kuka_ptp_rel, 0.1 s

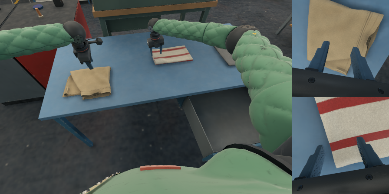R joints 75 33 -91 67 77 -80 36, 955 -269 857, -1 -11 -99, 2 -99 11, 60. L joints 86 45 -96 111 71 -77 -22, 763 162 999, 22 0 -98, -98 2 -22, 41. Torso joints 766. Base. Head -12 55. Camera 138 -15 1513, 55 -12 -83, -21 -98 0

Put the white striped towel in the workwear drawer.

R: PTP_REL {A1 -0.19, A2 -0.66, A3 0.05, A4 -1.20, A5 -0.26, A6 0.22, A7 -0.09}
L: PTP_REL {A1 0.01, A2 0.02, A3 0.00, A4 0.05, A5 -0.02, A6 -0.01, A7 0.03}
